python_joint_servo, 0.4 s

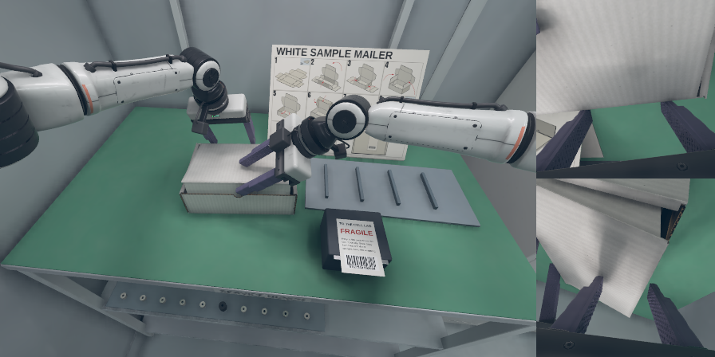R joints 84 31 -96 93 102 -38 -40, 518 52 974, 15 70 -70, -98 3 -18, 65. L joints 92 14 -106 55 91 -59 40, 685 97 937, 34 -11 -93, 6 99 -10, 100. Torso joints 406. Base. Head 0 48. Camera 148 0 1373, 67 0 -74, 0 -100 0
right.servo_j([1.472, 0.537, -1.677, 1.618, 1.787, -0.659, -0.690])
right.gripper.move(0.065)
left.servo_j([1.598, 0.247, -1.842, 0.955, 1.595, -1.028, 0.699])
left.gripper.move(0.100)
torso.move(0.406)
base.move(0.000, 0.000, 0.000)
head.move(-0.001, 0.836)

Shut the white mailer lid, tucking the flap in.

right.servo_j([1.431, 0.526, -1.703, 1.590, 1.797, -0.623, -0.742])
left.servo_j([1.601, 0.245, -1.841, 0.952, 1.598, -1.033, 0.693])
torso.move(0.404)
